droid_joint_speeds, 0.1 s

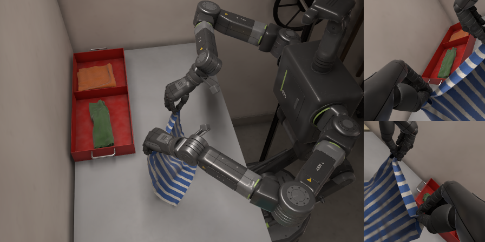R joints 103 34 -88 114 59 -79 73, 496 -60 244, 15 3 -99, 97 17 15, 0, tips 14 42 124, 22 49 125, 3 47 126, -13 47 122, -28 49 109. L joints 99 42 -92 89 97 -35 -3, 591 81 243, 23 -26 -94, -61 71 -35, 0, tips 13 -46 122, 22 -51 126, 2 -50 127, -13 -47 121, -28 -49 109. Torso joints 312. Base. Camera 647 752 1234, -13 -60 -79, -98 21 0

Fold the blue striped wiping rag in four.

[0.00, -0.03, 0.00, -0.02, 0.00, 0.00, 0.00, 1.00, 0.000, 0.000, 0.000, 0.000, 0.000, 0.000, 0.000, 0.000, 0.000, 0.000, 0.000, 0.000, 0.000, 0.000, 0.000, 0.00, 0.00, 0.00, 0.00, 0.00, 0.00, 0.00, 1.00, 0.000, 0.000, 0.000, 0.000, 0.000, 0.000, 0.000, 0.000, 0.000, 0.000, 0.000, 0.000, 0.000, 0.000, 0.000, 0.000, 0.000, 0.000, 0.00]
